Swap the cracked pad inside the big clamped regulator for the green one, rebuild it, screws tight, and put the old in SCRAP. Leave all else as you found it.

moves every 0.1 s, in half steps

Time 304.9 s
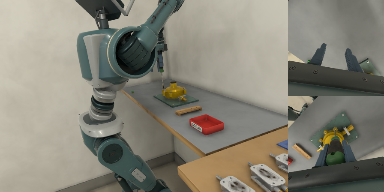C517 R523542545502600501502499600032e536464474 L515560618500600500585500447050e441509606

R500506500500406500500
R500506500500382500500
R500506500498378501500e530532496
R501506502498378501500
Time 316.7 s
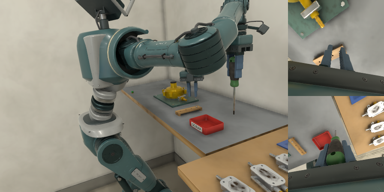C517 R576537418499600498516498401032e535508361 L556574498500600500592500461020e512515558

L477450610
L477456613
L476464615
L478470617
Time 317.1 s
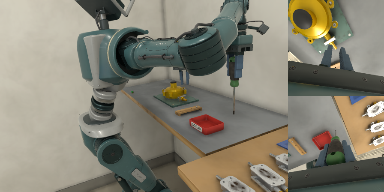C517 R576537418499600498516498401032e535508361 L551564522501600500592499461020e500510578

L476484618e430492573
L476500615e430496563
L478526604e438506551
L482548583
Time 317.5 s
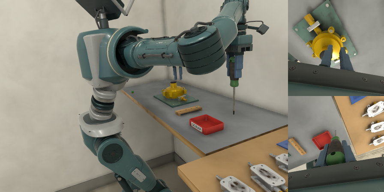C517 R576537418499600498516498401032e534507361 L546564547500600499592499461020e485509592

L490556551
L496550524
L498538507
L501524502
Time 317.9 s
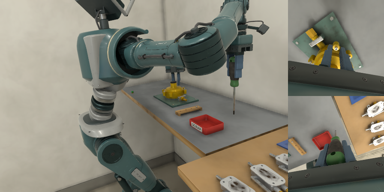C517 R576537418499600498516498401032e535508361 L544574554500600500592500461020e481514594

L500512500
hold
hold
hold
L502498499
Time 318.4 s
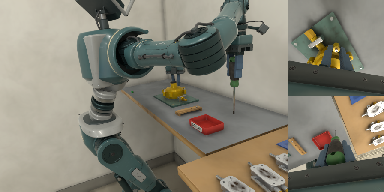C517 R576537418499600498516498401032e535508361 L544576554500600500592500461020e481515594

L500498497500500500480
L500498497
hold
hold
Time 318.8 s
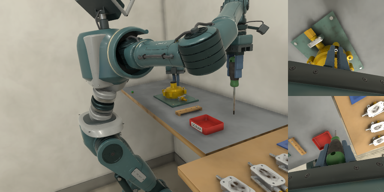C517 R576537418499600498516498401032e535508361 L544576554500600500592500461008e482515594

hold
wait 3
L500498500
L500496500
L500496500
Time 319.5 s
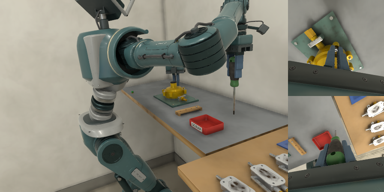C517 R576537418499600498516498401032e535508361 L544575554500600500592500461007e482515594

L500496500
L500496500
L500488500
L500478500
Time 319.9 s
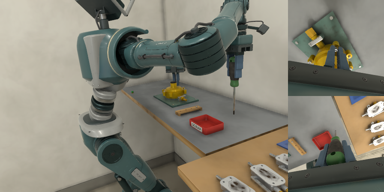C517 R576537418499600498516498401032e535508361 L544573554500600500592500461007e482514594

L499470498
L501464492500502500500
L504456463500510500500
L507450428500516500500
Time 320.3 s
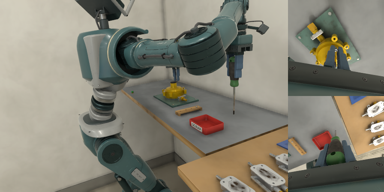C517 R576537418499600498516498401032e535508361 L545564548500600500590500457007e483511593

L511466397500520500500e556480458
L513488380500522500500e566488445
L511508375500520500500e569498433
L512520373500518500500
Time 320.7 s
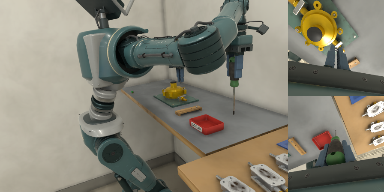C517 R576537418499600498516498401032e534507361 L548563523500600501583500444007e497508581

L513528378497516500500
L510536380497516500500
L511544382499518498500
L512548389500520500500e542522411
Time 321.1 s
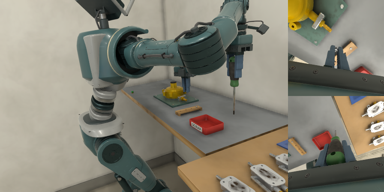C517 R576537418499600498516498401032e535507361 L550571497500600500575500433007e510513563

L510548406500518500500
L507548428499516498500
L504540456499510498500
L502528480499504498500
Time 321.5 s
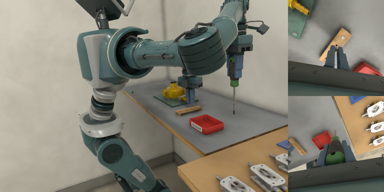C517 R576537418499600498516498401032e535508361 L552581483500600500568500427007e515518548

L499514493
hold
hold
hold
L501508502
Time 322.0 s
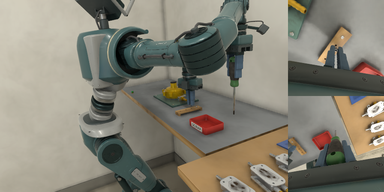C517 R576537418499600498516498401032e535508361 L552582483500600500568500426007e515519548

L500518503
L498524501500502500500
L500520500
L500512500
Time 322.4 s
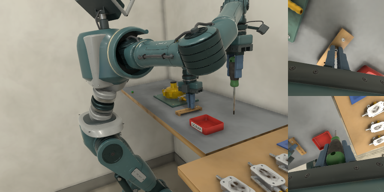C517 R576537418499600498516498401032e535508361 L552586483500600500567500426007e514522548

hold
hold
hold
L500500500500500500510
L500500500500500500507
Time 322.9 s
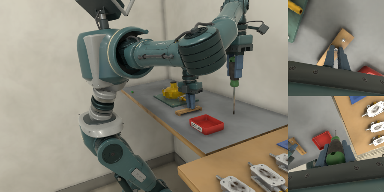C517 R576537418499600498516498401032e535508361 L552586483500600500567500426015e514522548

hold
hold
hold
hold
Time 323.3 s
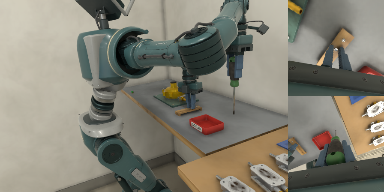C517 R576537418499600498516498401032e535508361 L552587483500600500567500426014e514522548

L501490502
L501476504500504500500
L500460526502522499505
L502450557502548499500
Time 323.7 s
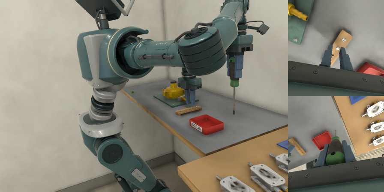C517 R576537417499600498516498401032e535508361 L552580487501600500558500418019e514519550

L504448583500560500500e481464566
L504454596500562500500e471466576
L504464602500558500500e465474576
L503474604501556502500e462480571
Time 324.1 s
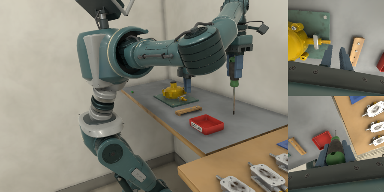C517 R576537418499600498516498401032e535507361 L552571508500600500517500401019e508512566

L504482609503560500500
L505492606502564499500
L505506593500562500500
L503522569500552500500
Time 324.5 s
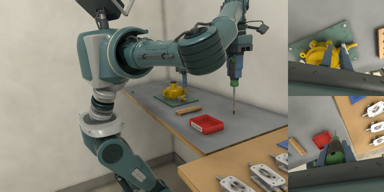C517 R576537418499600498516498401032e535507361 L553570527500600500477500403019e499511579

L501530540502536499500
L500528516
L500518503501504502500
hold
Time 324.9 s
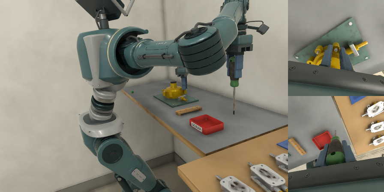C517 R576537418499600498516498401032e535507361 L553575533500600500461500408019e497514581

L500502500
hold
hold
L500500500500500500480
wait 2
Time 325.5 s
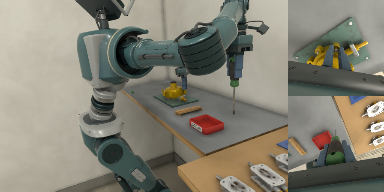C517 R576537418499600498516498401032e535507361 L553575533500600500461500408013e497514581

hold
hold
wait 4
L500498500
L500496500
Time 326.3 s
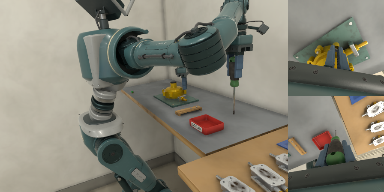C517 R576537418499600498516498401032e535507361 L553575533500600500461500408008e497514581

L500496500
L500496500
hold
L500492500
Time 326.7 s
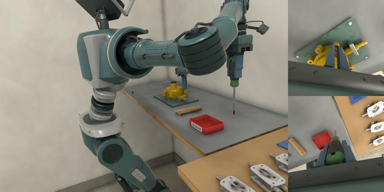C517 R576537418499600498516498401032e535507361 L553575533500600500461500408008e497514581

L500484500
L500474497
L499470493500502500500
L495472468500508500500e511480489
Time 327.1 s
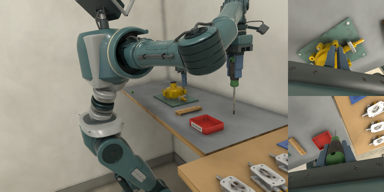C517 R576537418499600498516498401032e535507361 L553569531500600500460500408008e497512581

L489476435500516500500e525482473
L485486410500518500500e533490458
L483498401500518500500
L482512400500516500500
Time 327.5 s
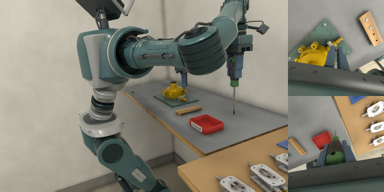C517 R576537418499600498516498401032e535507361 L550567512500600501448500414008e504509573

L482520400499516498500
L484524398499516498500
L483530401498516501500
L485538410498516501500e528516432
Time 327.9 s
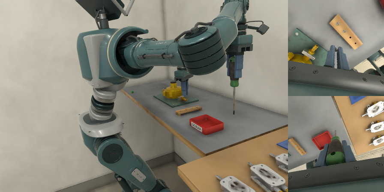C517 R576537418499600498516498401032e535507361 L546573490499600500438500421008e512513559

L488544423499516498500
L491540446499514498500
L495532471
L499520488500502500500
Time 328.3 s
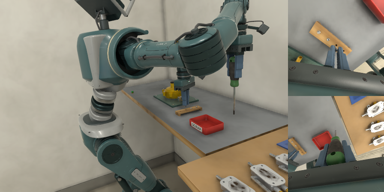C517 R576537418499600498516498401032e535508361 L545581480500600500432500426008e515517549

L499510496
hold
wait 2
L500500503
L500504503
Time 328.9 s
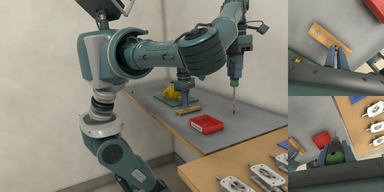C517 R576537418499600498516498401032e535508361 L545582480500600500432500426008e515518548

L500510503
L501516502
L500520500
L500518500
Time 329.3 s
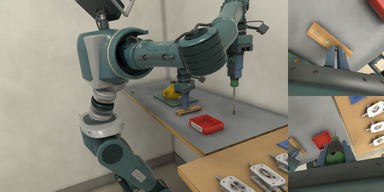C517 R576537418499600498516498401032e535508361 L545585481500600500432500426008e515519548

L500512500
hold
hold
hold
L500500500500500500510
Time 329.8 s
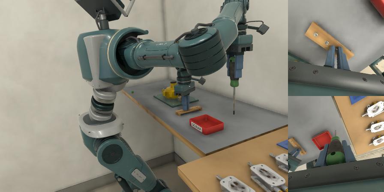C517 R576537418499600498516498401032e535508361 L545586481500600500432500426008e515520548

L500500500500500500507
hold
hold
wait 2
L500492503
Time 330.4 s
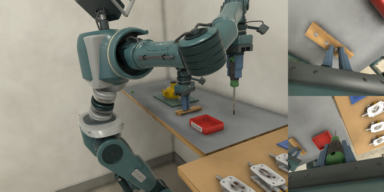C517 R576537418499600498516498401032e535508361 L545586481500600500432500426015e515520548

L498476507
L489462529500494500505
L478450563500486500500
L472448594500482500500
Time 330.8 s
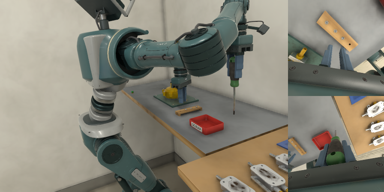C517 R576537417499600498516498401032e535508361 L542577490500600500437500422020e513516556

L464454610500484500500e451468605
L460462618500484500500e437470608
L459470622500484503500e426476604
L458476625500484503500
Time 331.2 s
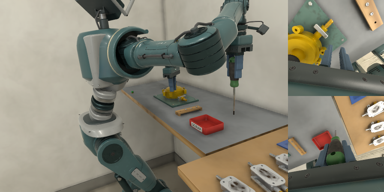C517 R576537418499600498516498401032e534507361 L533570515500600500447500415020e500510579

L459480626501484502500
L460492623501484502500
L463504611501482502500
L471518586501484502500
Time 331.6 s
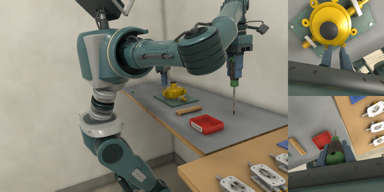C517 R576537418499600498516498401032e535507361 L525568540500600500459500409020e478509596

L482532552500490500500e455506523
R500500500e501502502 L491536525e479508509
Re499498498 L499528508
L500518503
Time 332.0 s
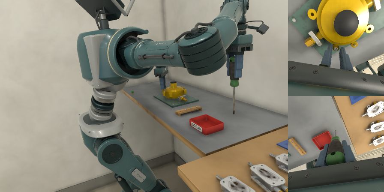C517 R576537418499600498516498401032e535508361 L523575545500600499461500408020e472511600

L500508500
hold
hold
hold
L500500500500498500480
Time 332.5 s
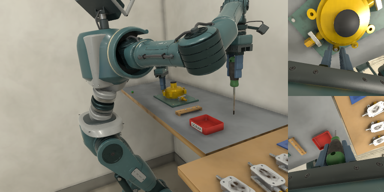C517 R576537418499600498516498401032e535507361 L523575545500600499461500408020e472512600

hold
hold
hold
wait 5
L500498500
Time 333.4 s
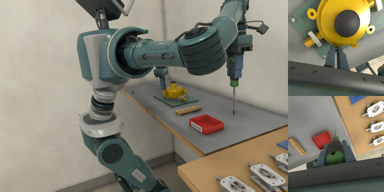C517 R576537418499600498516498401032e535507361 L523575545500600499462500407007e472512600

L500496500
L500496500
hold
L500498500
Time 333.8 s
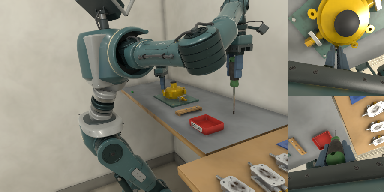C517 R576537418499600498516498401032e535507361 L523575545500600499462500407007e472512600

L500492500
L500482500
L502474496500502500500
L503468488501504502500
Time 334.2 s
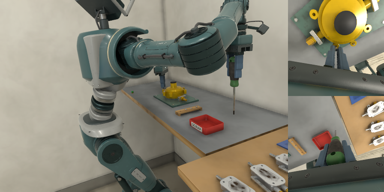C517 R576537418499600498516498401032e535507361 L523572545500600499462500408007e472510600

L509472460501508502500
L518478420500514500500
L525488389500518500500
L526500375500518500500
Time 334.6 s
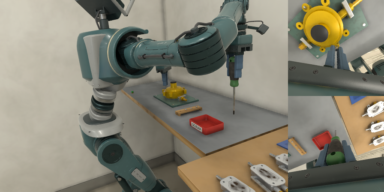C517 R576537418499600498516498401032e535507361 L527567530500600500453500412007e485508592

L527512369499516498500e599504412
L527518369499516498500e591504403
L527524369499516498500
L528532371499516498500
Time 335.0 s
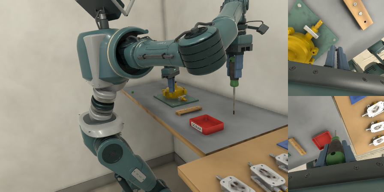C517 R576537418499600498516498401032e535507361 L533570501500600501442501418007e505510571

L525538383497516500500
L522544401500516500500
L515542429500514500500
L507536461499508498500
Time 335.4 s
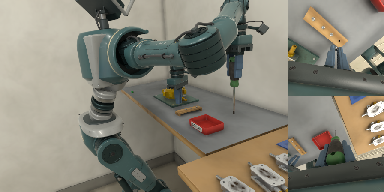C517 R576537418499600498516498401032e535507361 L537579480499600501433500425007e515516550

L504524486
hold
hold
hold
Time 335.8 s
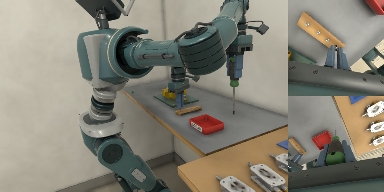C517 R576537418499600498516498401032e535507361 L538582478500600500433500426007e515518549

L498502501
L498504501500502500500
L498510501
L500516500
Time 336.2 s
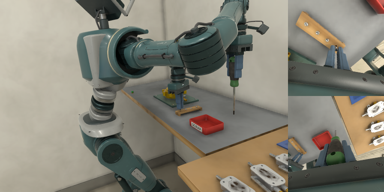C517 R576537418499600498516498401032e535507361 L538583478500600500432500427007e515519549

L500520500
L499518498
L500512500
hold
